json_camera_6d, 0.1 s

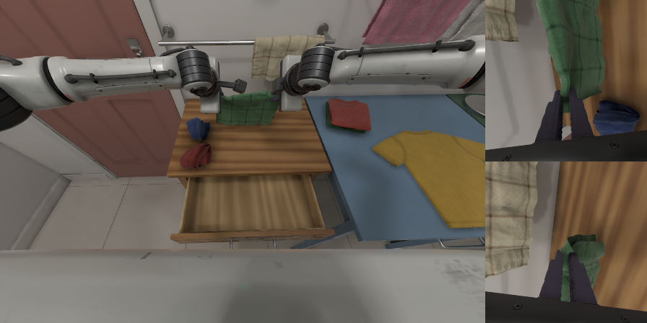R 111 -227 566, -12 -19 98, 2 98 19, 11. L -78 -222 564, 5 -19 98, 2 98 19, 11. Base. Head 0 56. Camera 1327, 0 -56 -83
{"right": {"position": [0.111, -0.227, 0.566], "rotation": [0.993, -0.043, 0.113, 0.021, 0.982, 0.190], "gripper": 0.011}, "left": {"position": [-0.078, -0.222, 0.564], "rotation": [0.999, -0.005, -0.053, 0.016, 0.981, 0.194], "gripper": 0.011}, "base": [0.000, 0.000, 0.000], "head": [0.000, 0.978]}

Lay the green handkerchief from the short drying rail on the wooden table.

{"right": {"position": [0.113, -0.211, 0.572], "rotation": [0.992, -0.039, 0.120, 0.016, 0.982, 0.190], "gripper": 0.008}, "left": {"position": [-0.078, -0.206, 0.570], "rotation": [0.999, -0.006, -0.052, 0.016, 0.981, 0.195], "gripper": 0.009}, "base": [0.000, 0.000, 0.000], "head": [-0.001, 0.975]}
